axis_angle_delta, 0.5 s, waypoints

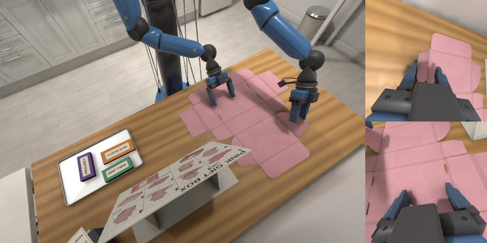R 460 31 21, 71 -1 -70, -1 -100 0, 94. L 718 212 58, 52 -28 -80, -8 -96 28, 47. Base. Camera 812 -344 692, -45 19 -87, 49 87 -6

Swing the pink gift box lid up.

right position: 0.1 -0.1 -0.9; rotation: -0.09 0.86 0.50 1.8
left position: 0.8 -1.2 -0.5; rotation: 0.71 0.52 0.48 5.7; gripper: 0.0
base: 0.0 0.0 0.0
